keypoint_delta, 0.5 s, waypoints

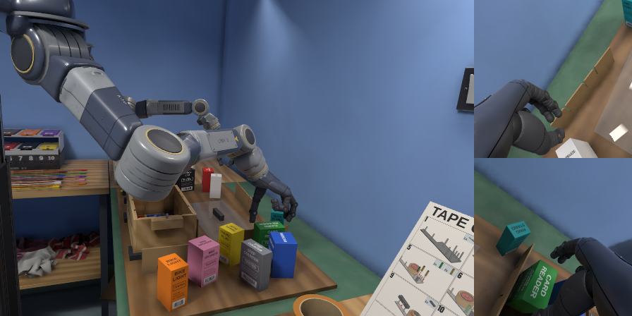R 115 332 798, 0 100 0, 95 0 32, 86, tips 15 -4 124, 24 97 126, 6 98 125, -10 40 66, -22 39 60. L -25 296 1226, 0 100 0, -99 0 11, 15, tips 15 -32 124, 24 -62 126, 7 -62 125, -10 -40 66, -21 -39 60. Base. Camera 462, 2 22 98, 100 -8 0

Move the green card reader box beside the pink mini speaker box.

R500530501504500502495500500t500500500i500500500m500500500r500500500l500500500 L500501500495500500504500499t500501500i500500500m499500500r500500500l500500501 B500500500
